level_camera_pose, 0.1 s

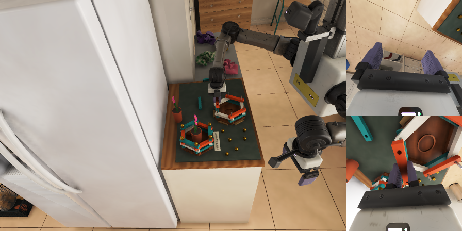R 117 898 965, 0 100 0, 100 0 -6, 17. L 295 689 380, 0 100 0, -15 0 99, 94. Base. Camera 1036, -11 71 69, 99 15 0
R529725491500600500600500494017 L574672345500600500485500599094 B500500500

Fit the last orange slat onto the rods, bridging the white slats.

R529727491500600500600500495011
